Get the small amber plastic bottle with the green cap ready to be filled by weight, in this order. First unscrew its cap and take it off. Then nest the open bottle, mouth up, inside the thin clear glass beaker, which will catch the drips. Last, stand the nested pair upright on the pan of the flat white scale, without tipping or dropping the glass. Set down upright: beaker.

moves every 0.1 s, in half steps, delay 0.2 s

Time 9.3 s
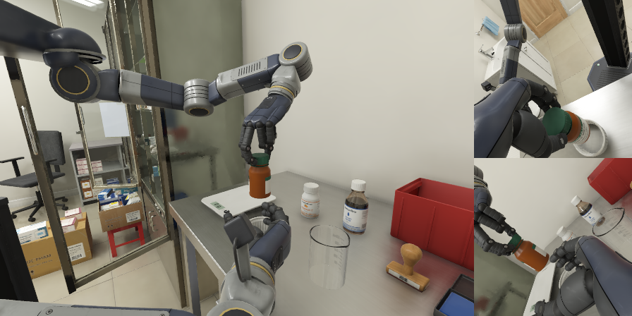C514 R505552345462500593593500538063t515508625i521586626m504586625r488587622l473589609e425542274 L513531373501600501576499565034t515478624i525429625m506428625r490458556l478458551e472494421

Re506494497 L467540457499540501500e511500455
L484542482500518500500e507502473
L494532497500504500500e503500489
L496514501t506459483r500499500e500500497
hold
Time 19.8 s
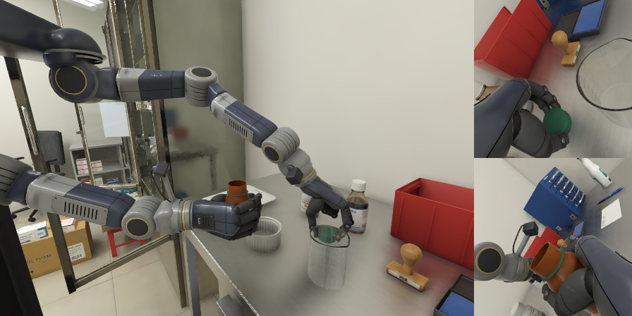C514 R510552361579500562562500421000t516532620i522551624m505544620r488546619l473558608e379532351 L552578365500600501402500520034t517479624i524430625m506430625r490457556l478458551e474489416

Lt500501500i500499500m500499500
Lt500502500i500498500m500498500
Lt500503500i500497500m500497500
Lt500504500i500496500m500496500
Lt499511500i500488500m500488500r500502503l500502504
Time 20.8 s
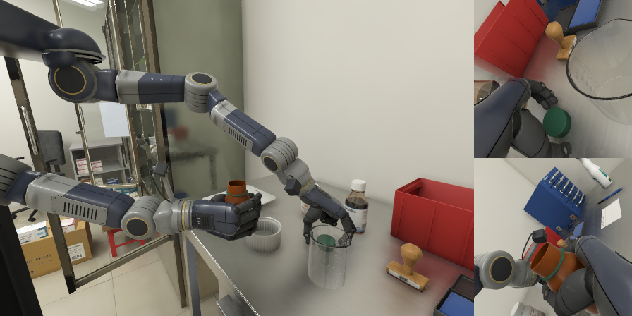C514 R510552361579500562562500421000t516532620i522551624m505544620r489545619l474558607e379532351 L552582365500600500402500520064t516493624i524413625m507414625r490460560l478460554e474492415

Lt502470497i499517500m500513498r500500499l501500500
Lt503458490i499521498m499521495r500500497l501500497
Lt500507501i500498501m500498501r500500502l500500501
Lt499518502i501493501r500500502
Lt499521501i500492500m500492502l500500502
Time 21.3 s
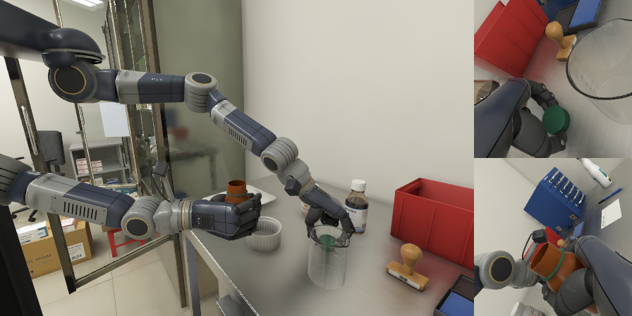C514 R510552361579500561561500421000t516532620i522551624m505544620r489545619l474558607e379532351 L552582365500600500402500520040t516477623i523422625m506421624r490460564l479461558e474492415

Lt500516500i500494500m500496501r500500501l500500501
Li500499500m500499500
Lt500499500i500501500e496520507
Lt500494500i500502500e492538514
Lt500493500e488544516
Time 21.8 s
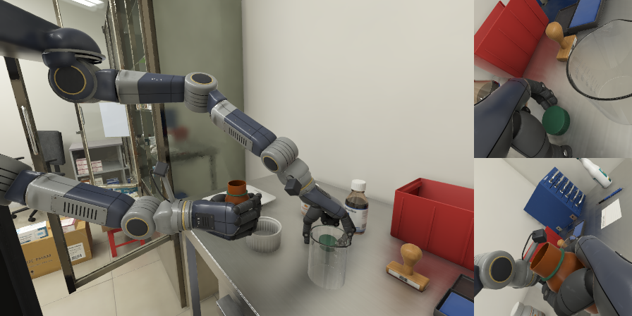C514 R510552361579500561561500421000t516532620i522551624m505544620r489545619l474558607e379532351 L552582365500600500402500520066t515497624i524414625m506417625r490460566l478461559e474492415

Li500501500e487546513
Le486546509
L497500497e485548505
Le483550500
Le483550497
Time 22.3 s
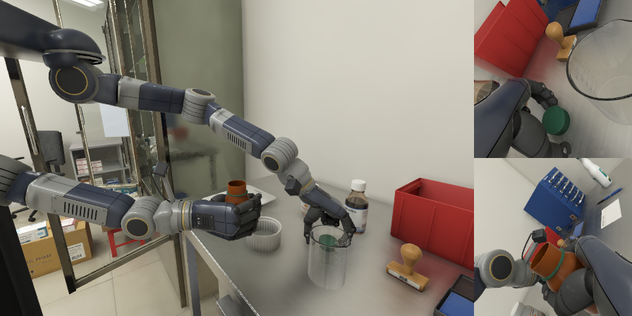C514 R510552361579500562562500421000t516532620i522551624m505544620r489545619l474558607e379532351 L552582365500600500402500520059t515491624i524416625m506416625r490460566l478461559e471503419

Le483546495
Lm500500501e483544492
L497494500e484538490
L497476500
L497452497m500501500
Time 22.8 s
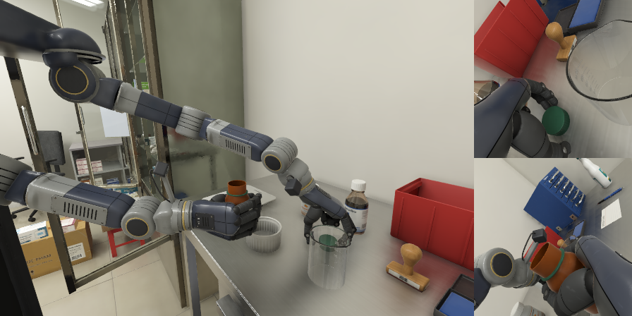C514 R510552361579500561561500421000t516532620i522551624m505544620r489545619l474558607e379532351 L552582365500600500402500520059t515490624i524417625m506416625r490460566l478461559e466516419

L493422496
Rt501523493r500498498l502499499 L482402496
L463400492e502466532
L445406488e498470534
L429418484e492476534
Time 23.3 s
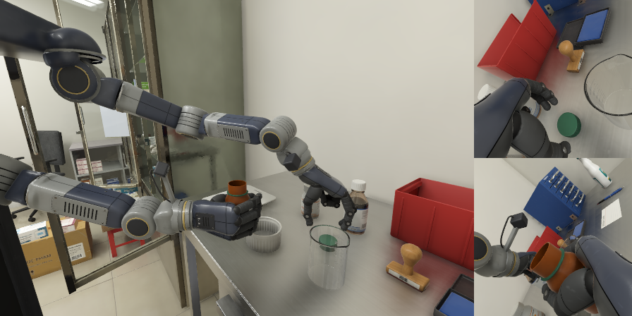C514 R510552361579500562562500421000t516532620i522551624m505544620r489545619l473557607e379532351 L551567365501600500402501520058t515490624i524417625m506417626r490460566l478461559e465514423

Rr500499500 L418428482499500501500e492480531
L412434482e492482528
L409436482e495482520
L408436480e497480514
L408436480e503476508
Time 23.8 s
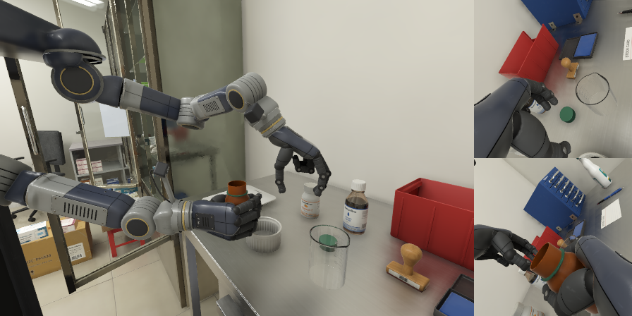C514 R510552361579500562562500421000t515532620i522551624m505544620r489545618l473557607e379532351 L532545361501600500402501520058t515490624i524417625m506417626r490460566l478461559e463507433

L408438480e507474501
L412444482e508476497
L428470483e507486496
L446502487
L469524492
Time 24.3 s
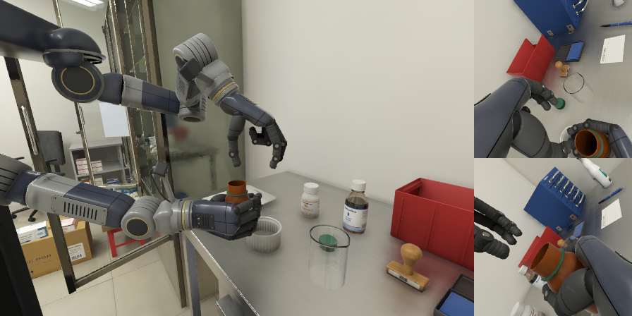C514 R510552361579500562562500421000t515532620i522551624m505544620r488545618l473557607e379532351 L507528357501600500402501520058t515490624i524417625m506417626r490460566l478461559e464501435

L487532496
L494522497
hold
Rt503523494i497483492l502499500
L497498497
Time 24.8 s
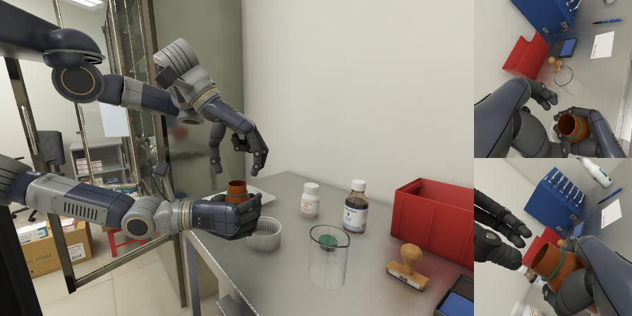C514 R510552361579500562562500421000t515532620i522551624m505544620r488545618l473557607e379532351 L500532355500600500402500520058t515490624i524417625m506417626r490460566l478461559e463504435

hold
Lt500499500i500501500m500501499
L496506496t500498500
L494518492t500493500i500503500m500503499r500500499l501500499
L494526492t500496500i500504500m500504500r499500500l501500500
L497526494t500497500i500502500m500502500r500500499
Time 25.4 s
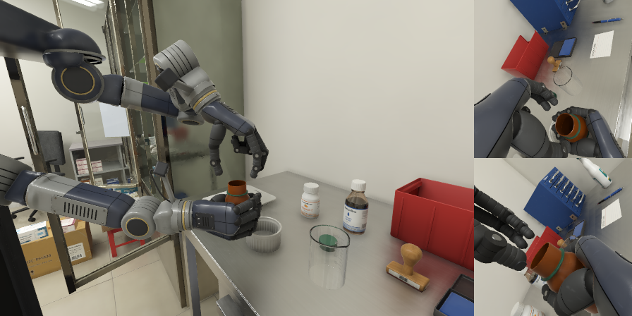C514 R510552361579500561561500421000t516532621i522550623m505544620r488545618l473557607e379532351 L500533355500600500402500520056t515489624i524417625m506418625r490460566l478461559e463505435

L497518497t500493500i500504500m500504500r500500498l500500499
Lt500498500i500501500m500501500r501500500l500500501
L496500499t500494500i500504500m500503500r500500499l500500499
Lt500498500i500505500m500504500r500500502l500500501
Lt500497500
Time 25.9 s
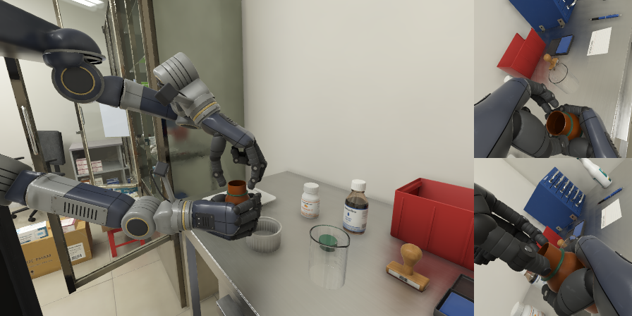C514 R510552361579500562562500421000t516532621i522550623m505544620r488545618l473557607e379532351 L499538354500600500402500520044t515482624i524422625m506422625r490460565l479461559e462508435

Lt500497500i500505500m500504500r500500501
Lt500496500i500505500m500504500
Li500505500m500504500
Lt500496500i500505500m500499500
Lt500498500i500501500m500501500
Lt500494498i499502499m500503499r500500498l500500498
Lt500491498i499504499m500505499r500500497l501500497
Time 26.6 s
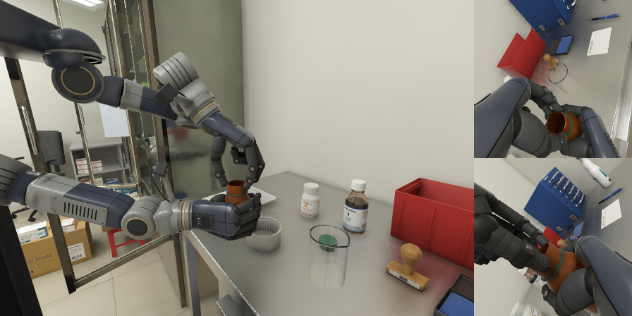C514 R510552361579500561561500421000t516532621i522550623m505544620r488545618l473557607e379532351 L499538354500600500402500520033t515477625i524430626m506427625r490460566l479461560e462508435

Lt500493498m500503499
Lt501493499i500505499m500504499r500500497l501499497
Lt501492499r500500497
Ll500500498
Lm500504499r500500497l500500498
Li499505499l500500498
Rt502517495i497489495r500499500l501499500 Lt501491498r500499497l500499498
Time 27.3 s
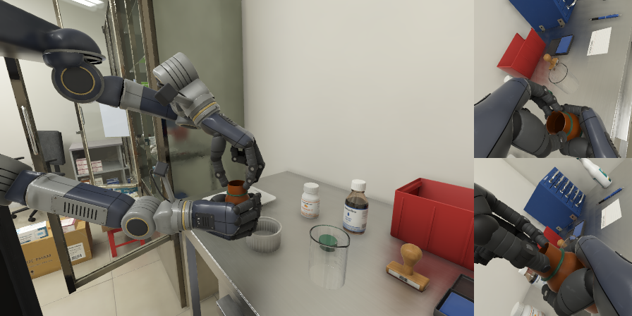C514 R510552361579500561561500421000t516532621i522550623m505544620r488545618l473557607e379532351 L499538354500600500402500520032t515476624i524430625m506428625r490460561l479460555e462508435

Rt500505499i499497499r500499500 Lm500505499l500499498
Rt500499500i501501500m500501500r500501500l500501500
Rt500498500i502502500m500503500r500502500l500503500 Li499506499r499499498
Rt500498500i501502500m500504501r500504500l500504500 Lt501491498l500499499
Rt500497500i501504500m500506501r500505500l501505501
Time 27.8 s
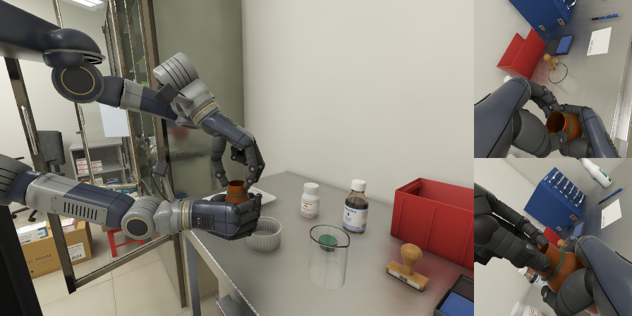C514 R510552361579500561561500421005t516528621i522553624m505544619r488546619l472557607e379532351 L499538354500600500402500520031t515476624i524430625m506428625r490459557l479459552e462508435

Rt500487502i501519501m500517503r498523503l502512502 Lt501490498r500498499
Rt500476503i500531501m500530505r500534502l500525502
Rt500467501i499534501m500532505r500536502l499530499
Rt500472499i498520501m499522503r501522500l500521498 Lt501489498
Rt499491499i498507500m499515500r500510500l500508499
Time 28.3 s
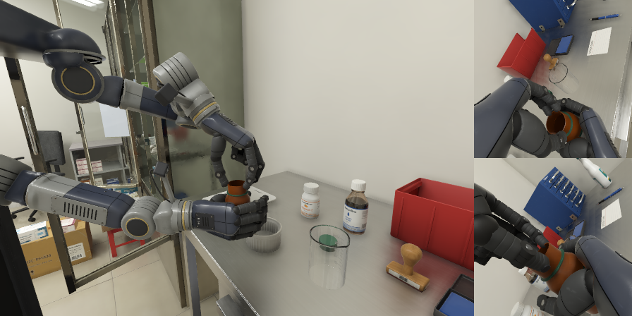C514 R510552361579500561561500421047t516511624i523577625m505569624r487574622l473578610e379532351 L499538354500600500402500520031t515476624i524430625m506428625r490457556l478458551e462508435

Rt501504500
Rt500508501
hold
Rt499506501i500498500
Rt500516501i500493501m500497500
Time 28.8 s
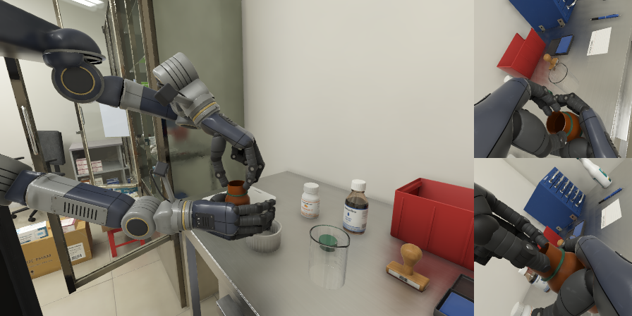C514 R510552361579500561561500421076t516498624i521589625m504589625r488589622l472592608e379532351 L499538354500600500402500520031t515475624i524430626m506428625r490457556l478458551e462508435

Rt501524500i499489500m500494500
Rt500516500r500493500l500493501e507486510
Rt500507499i500493499m500493499r500490500l500499500e513472521
Ri500494500m500492500r500484500l500499500e517466525
Rt500501500m500492500r500488500l500499500e520462525
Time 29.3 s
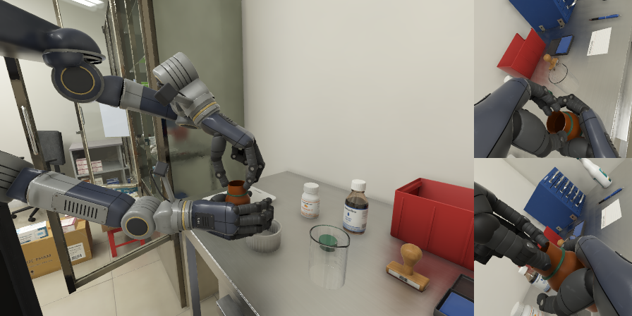C514 R510552361579500561561500421047t516519624i520579625m504584625r488586622l472588609e380531352 L499538354500600500402500520031t516475624i524430626m506428625r490457556l478458551e462508435

Rt500501500r500491500l500498501e524458524
Ri500498500m500496500r500495500e527456524
Ri500498500r500496500e533452523
Rt500499500l500501500e539450521
Re541450515
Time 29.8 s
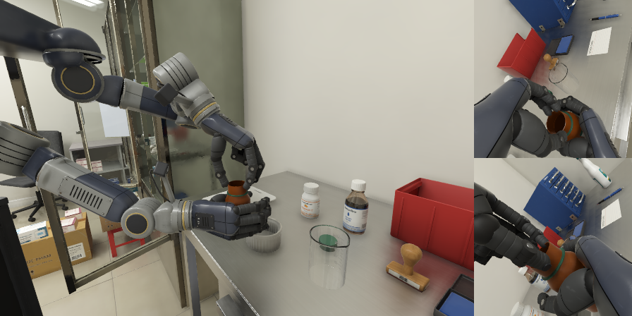C514 R510552361579500561561500421040t516519624i521573625m504574625r488570622l472588610e385520359 L499538354500600500402500520031t516475624i524430626m506428625r490457556l478458551e462508435

R493498496t500498500l501502499e527464509
R486498495i500501500e504488504
R480498489t499500500i501500500m500499500r500499500e490500502 Lt499490497i499507498m500506498
R476500485t500489500i500516500m500516500r500521500l499504499
R463500475t500493500i500511500m500510500r500514500l500495500
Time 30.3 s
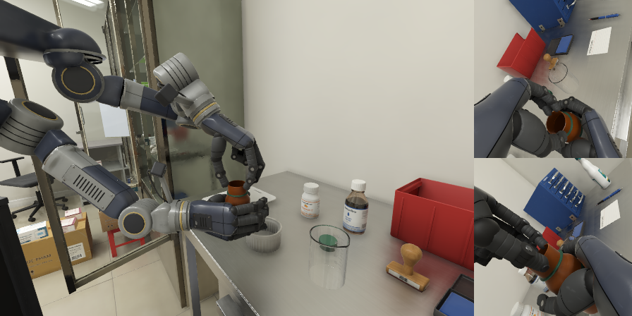C514 R508552360579500561561500421041t515517624i521572625m504573625r488568622l473587610e392509363 L499538354500600500402500520031t516475624i524430626m506428625r490457556l478458551e462508435

R447498460t500489500i500514500m500514500r500514500l499504499e460504504
R438496446500496500500r500508499e458508501 L511496494
R434494436501492499500t500495500l500504499 L530494490
R439490425501484499500l500502499e459544482 L555490481e518482478
R450484416499474499500e494544480 L580488472t502488498i499505499m500504499e528474466
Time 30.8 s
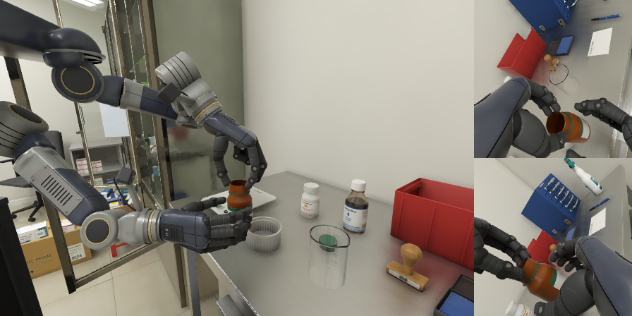C514 R495551350578500563563500422067t515506624i521588626m504589625r488587622l472591609e383510364 L501538354500600500402500520031t515476624i524431625m506429625r490457556l478458551e462508434

R459484413500468500500e534542480 L596486467e530476454
R465486416503468500500l500499501e538560467 L601486467e530478449
R469488431503472500500e523568459 L601484467e529476444
R477488452500480500500l500499501 L597484469e526476442
R484492473500490500500l500501500 L577486475
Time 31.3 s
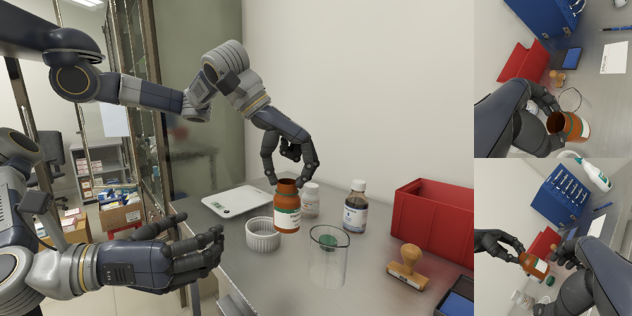C514 R483548328559500581581500441070t515504624i521589625m504589625r488590621l472591608e382523358 L526535346499600500402499520031t515476624i523431625m506429625r490457556l478458551e469502424

R491496489501496499500 L553490482
L531492491
hold
hold
hold
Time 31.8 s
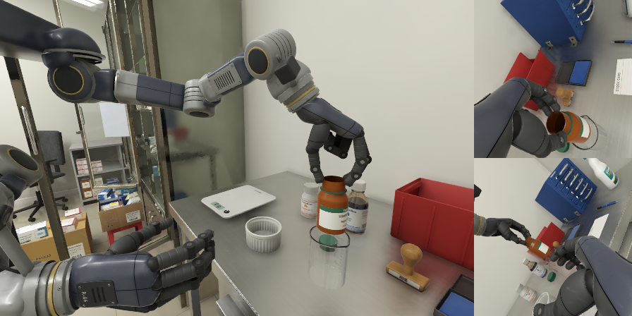C514 R480547323553500585585501447070t515504624i521589625m504589625r488590621l472591608e384531352 L543533341499600500402499520031t516476624i523431625m506429625r490457556l478458551e474497412

L497508497503498500500
L497520497503498503500
L497532497503500503500
L497542500
L497550500e496522499
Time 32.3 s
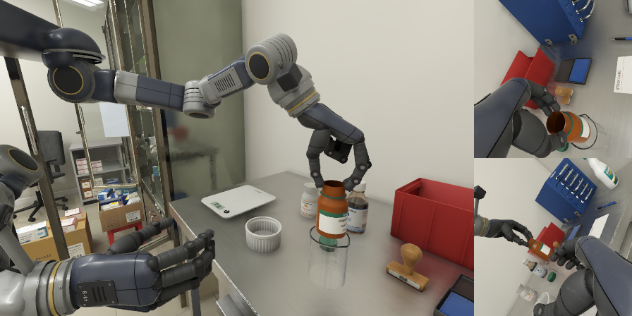C514 R480547323553500585585500447070t515504624i521589625m504589625r488590621l472592608e384531352 L543536341499600501402498519031t516476624i523431625m506429625r490457556l478458551e474498411

L497556500e494522500
L497558500e493526499
L497556500e493528496
L499546499e496520496
L497534497e496516496
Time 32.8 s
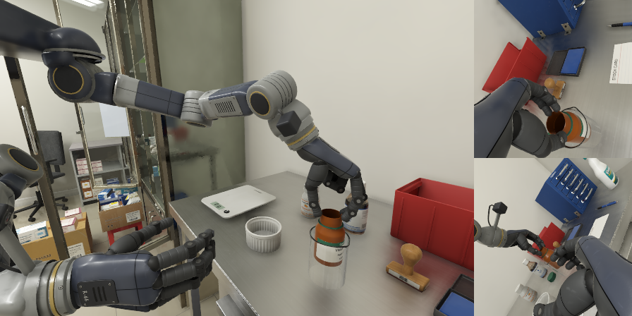C514 R480547323553500585585500447070t515504624i521589625m504589625r488590621l472592608e384530352 L543551341498600502402498519031t516476624i523431625m506429625r490457556l478458551e473504411

L496526499
L497518500
L497510500
hold
hold
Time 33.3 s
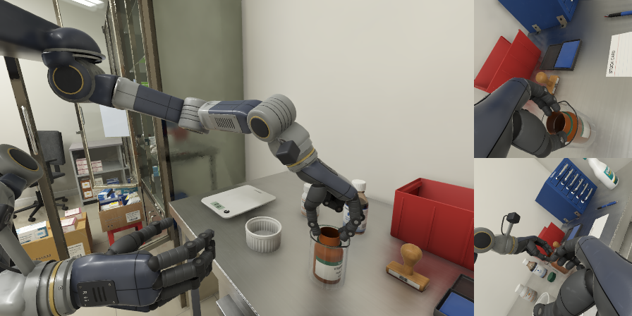C514 R480547323553500585585500447070t515504624i521589625m504589625r488590621l472592608e384530352 L543560341499600502402498519031t516476624i523431625m506429625r490457556l478458551e471509410

L499498499t500495499i500503500m500502500
L499496499t500501500i500501500m500501500
L497490500t500502500i500499500m500498500
L497484500t500499500m500499500
L496478499499500499500t500500499i500498500m500498500
L496478499497500497500t500499500i500499500m500499500
L497484500t500510500i500491500m500491500r500502502l500501502
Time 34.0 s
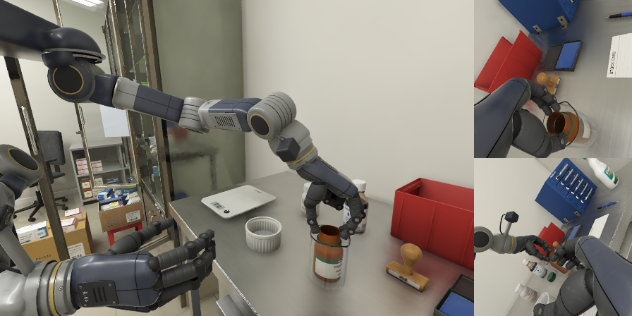C514 R480547323553500585585500447070t515504624i521589625m504589625r488590621l472592608e384530352 L543558341499600502402498519035t515478624i524429625m506427625r490457556l478458551e472508410

L497490500t500518500i500483500m500483500r500501504l501503503
Lt500525500i500476500m500476500r500502507l501502505
L497498497t500520500i500481500m500483500l500501503
Lr500500504l500500502
Lt500504500r500500502l500500502
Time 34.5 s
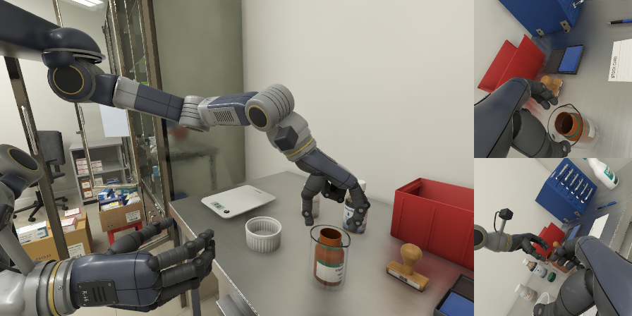C514 R480547323553500585585500447070t515504624i521589625m504589625r488590621l472592608e384530352 L543554341500600500402500519067t515493625i524412626m506411626r490459560l479461554e471508411

L497500500r500500502
L499510499r500500502
L500524500499500499500r500500502l501500502
L497536500
L499540501r500501501e497512497
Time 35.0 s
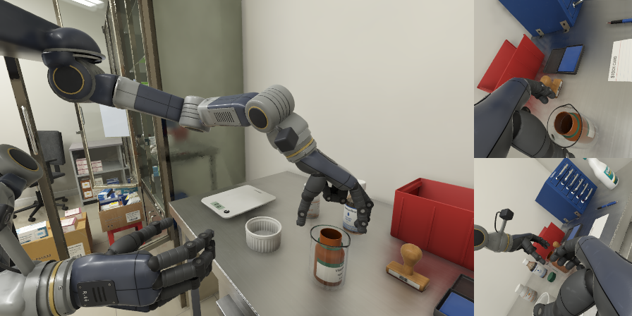C514 R480547323553500585585500447070t515504624i521589625m504589625r488590621l472592608e384530352 L543556341500600500402500519088t515505625i524402626m506402625r490459565l478461557e471508411

L499536499l500500501
L497526497
L496512499
hold
L497498500
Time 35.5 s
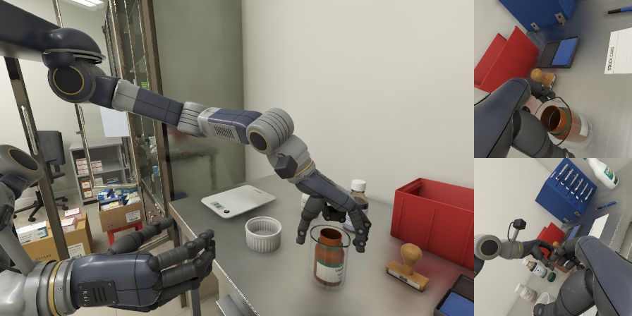C514 R480547323553500585585500447070t515504624i521589625m504589625r488590621l472592608e384531352 L543565341500600500402500519088t515505625i524402626m506402625r490460566l479461559e470512411

Lt500496500i500503500m500504500
Li500504500m500505500
Lt500496500i500504500m500505500
Lt500496500i500504500m500505500
Lt500496500i500504500m500505500
Lt500496500i500504500m500505500
Lt500496500i500504500m500505500
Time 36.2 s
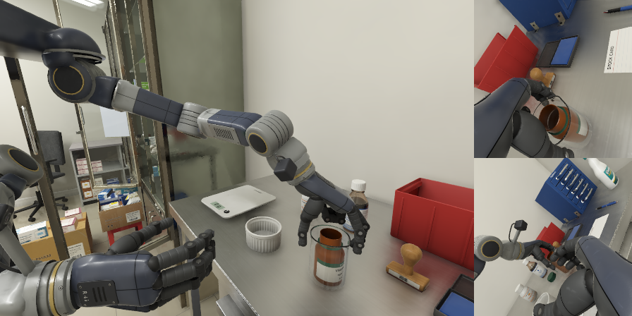C514 R480547323553500585585500447070t515504624i521589625m504589625r488590621l472592608e384531352 L543566341500600500402500519078t515500625i524407626m506408625r490460566l479461559e470512411

Lt500496500i500504500m500505500
Lt500496500i500504500m500505500
Lt499500500i500504500m501500500
Lt499501500i500504500
Li500504500m500499500
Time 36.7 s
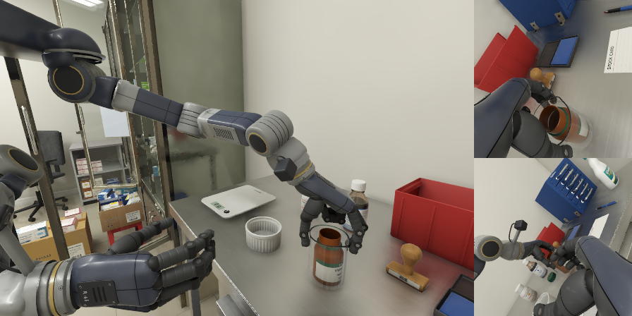C514 R480547323553500585585500447070t515504624i521589625m504589625r488590621l472592608e384531352 L543566341500600500402500519066t516495625i524413626m506414625r490460566l479461559e470512411

Lt500496500i500499500m499502500
Lt501490500i500501500m499505499r500500498l500500498
Lt501485500i499504500m500507499r500500497l501500497
Li499506500
Li499507500m500508499r500500497l501499497
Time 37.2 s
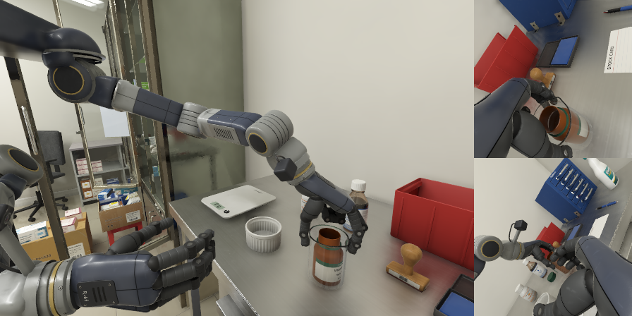C514 R480547323553500585585500447070t515504624i521589625m504589625r488590621l472592608e384531352 L543566341500600500402500519065t515495625i524414626m506414625r490460566l479461559e470512411

Lr500500497
Ll500500498
Lr500500497l500500498
hold
L499496499t500487499r500499497l500499498
L499480499
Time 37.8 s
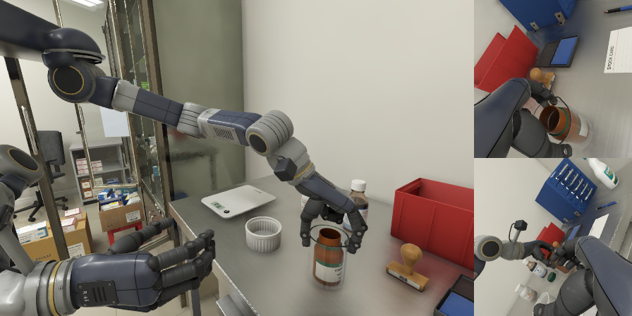C514 R480547323553500585585500447070t515504624i521589625m504589625r488590621l472592608e384531352 L543566341500600500402500519064t515494625i523415626m506415625r490460560l479460554e470512411

L496458501
L492436511r500499498l500499498
L486424523500496500500
L475432549500492500500e497476544
L464448571500488500500r499499499e486482564
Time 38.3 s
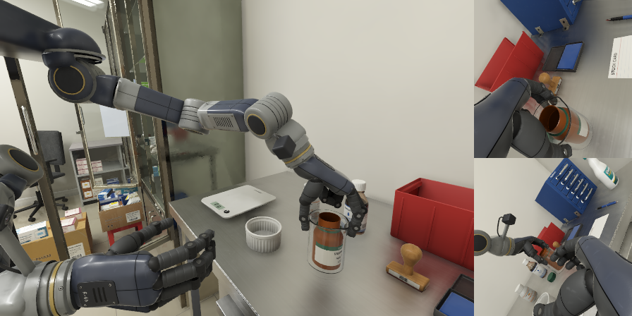C514 R480547323553500585585500447070t515504624i521589625m504589625r488590621l472592608e384531352 L542556343500600500402500519064t515494624i523415626m506415625r490459557l478459552e471509413

L459468586501486501500e473496571
L456484591501486501500e464508571
L455492593500484500500e456512571
L455492593500484500500e452512567
L455490590501484501500e450508563
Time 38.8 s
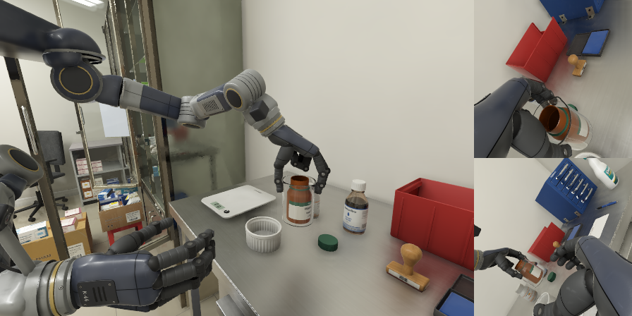C514 R480547323553500585585500447070t515504624i521589625m504589625r488590621l472592608e384531352 L532545365501600500400501507063t515494624i523415626m506415625r490458556l478458551e465507430

L453492591501484501500e446508559
L455490593500484503500e440508559
L456490591500484503500e437506553
L456490591501484501500e433506549
L456490591500486500500e429506545
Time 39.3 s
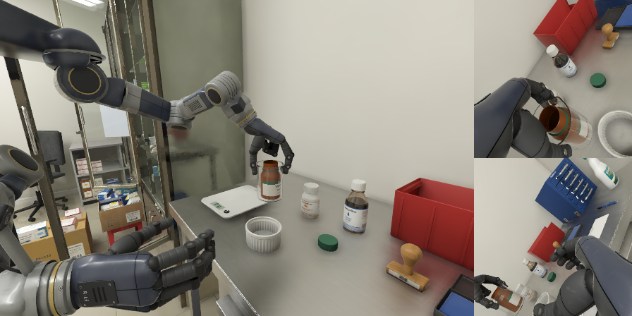C514 R480547323553500585585500447070t515504624i521589625m504589625r488590621l472592608e384531352 L521543391501600500400501491063t515494624i523415626m506415625r490458556l478458551e449510448

L455490590500486500500e427504541
L455490590501484501500e427504535
L456500588501484501500e424508527
L460514581500486500500e423514520
L471538558500490500500e436524508
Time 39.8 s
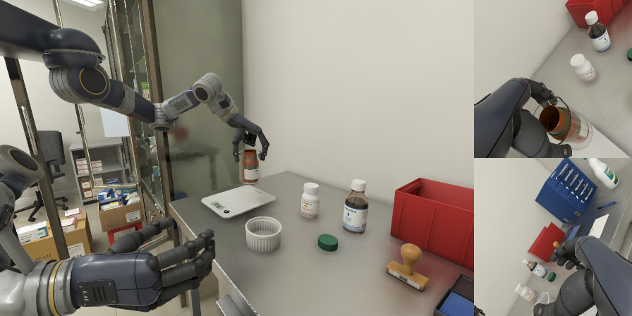C514 R480547323553500585585500447070t515504624i521589625m504589625r488590621l472592608e384531352 L510541414501600500403501478063t515494624i523415626m506415625r490458556l478458551e428512461

L482556536501494501500e456530497
L492554514e473530491
L496540501e486520492
L497520497
hold
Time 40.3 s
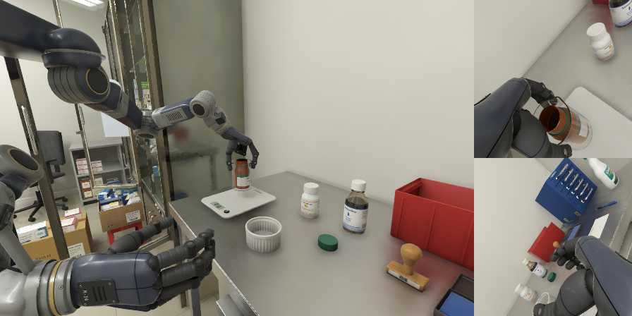C514 R480547323553500585585500447070t515504624i521589625m504589625r488590621l472592608e384531352 L503553428500600500405500470063t515494624i523415626m506415625r490458556l478458551e413518462

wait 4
L499496499
hold
hold
hold
L497510497
L497520497
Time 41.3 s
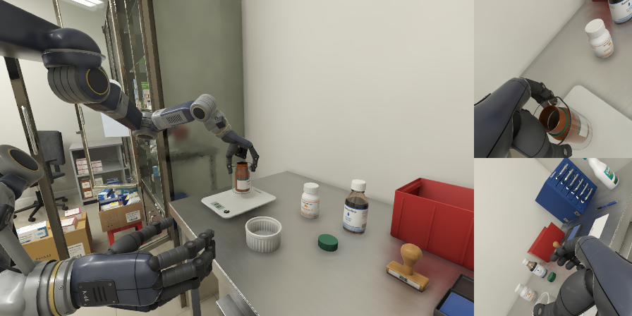C514 R480547323553500585585500447070t515504624i521589625m504589625r488590621l472592608e384531352 L503555428500600500405500470063t515494624i523415626m506415625r490458556l478458551e412519461

L497520497
L499516499
L497514500
L496510499t501490500i500504500m500505500r500499500
L497504497t500497500i500502500m500502500
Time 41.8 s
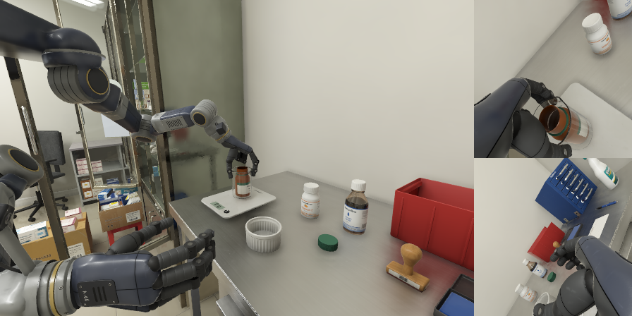C514 R480547323553500585585500447070t515504624i521589625m504589625r488590621l472592608e384531352 L504560428500600500405500470063t515494624i523415626m506415625r490458556l478458551e411522460

Lt500501500i500499500m500499500r500501500
Lt500502500i500498500m500498500r500501500
Lt500503500i500496500m500496500
Lt500504500i500495500m500496500
Lt500510500i500489500m500489500r500500503l500501503
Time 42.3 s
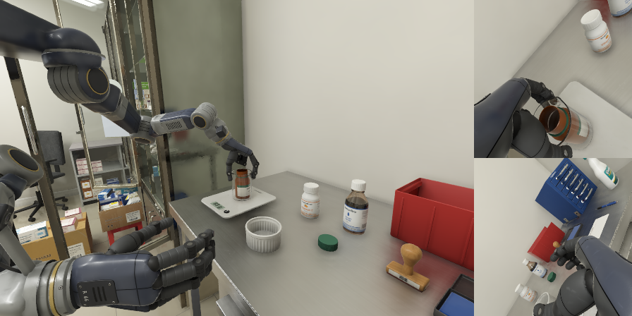C514 R480547323553500585585500447070t515504624i521589625m504589625r488590621l472592608e384531352 L503561428500600500405500470067t515496624i523414626m506414625r490458556l478458551e411523460

Lt500508500r500501503
Lt500505500r500501507l501502506
Ll500501503
Lr500500503
Lr500500502l500500502
